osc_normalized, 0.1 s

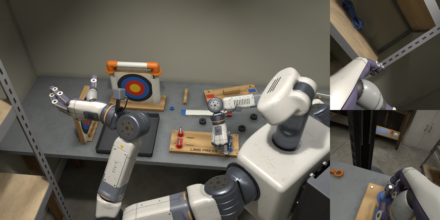R 379 -172 840, -31 -24 -92, -60 80 0, 11, tips 17 28 106, 18 63 108, 6 45 66, -10 42 59, -21 41 53. L 498 404 1480, 96 -26 9, -26 -97 0, 96, tips 15 12 123, 21 -106 124, 4 -106 125, -13 -107 122, -28 -104 102. Base. Camera -259 651 2091, 58 -43 -70, -63 -78 -4

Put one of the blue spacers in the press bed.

[0.001, -0.001, -0.004, 0.000, 0.000, 0.000, 0.84, 0.000, 0.000, 0.000, 0.000, 0.000, 0.000, 0.000, 0.000, 0.000, 0.000, 0.000, 0.000, 0.000, 0.000, 0.000, 0.000, 0.000, 0.000, 0.000, 0.000, 0.000, -1.00, 0.000, 0.000, 0.000, 0.000, 0.000, 0.000, 0.000, 0.000, 0.000, 0.000, 0.000, 0.000, 0.000, 0.000, 0.000, 0.000, 0.000, 0.000]
